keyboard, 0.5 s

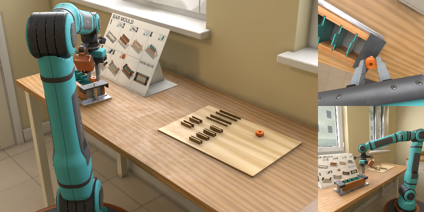R -285 669 1673, 0 100 0, 97 0 -22, 27. Camera 1561, -1 43 90, 100 3 0

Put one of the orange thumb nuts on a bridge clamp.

> d1 s2 x27
